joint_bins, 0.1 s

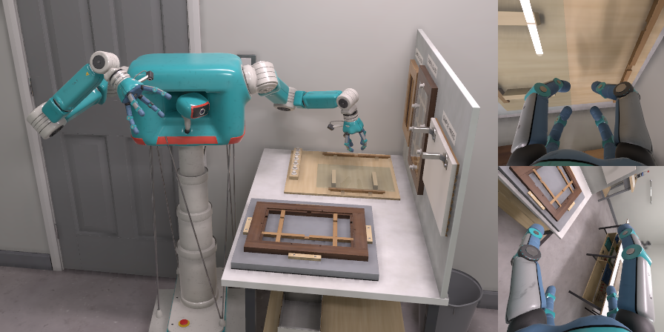R joints 66 42 -24 123 77 -84 87, 430 -63 1246, 41 67 -62, 91 -23 34, 126, tips 0 -73 123, 72 0 123, 0 72 123, -72 0 123. L joints -55 22 65 118 47 -95 -14, -94 670 921, -10 26 -96, -80 -59 -8, 45, tips 0 29 123, 30 0 123, 0 -29 123, -30 0 123. Torso joints 512. Base. Camera 1961 221 1769, -91 0 -41, 1 100 -1

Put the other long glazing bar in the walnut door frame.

128 128 128 128 128 128 128 255 128 128 128 128 128 128 128 128 128 128 128 128 128 132 136 107 137 126 109 92 128 128 128 128 128 128 128 128 128 128 128 128 128 128 128 128
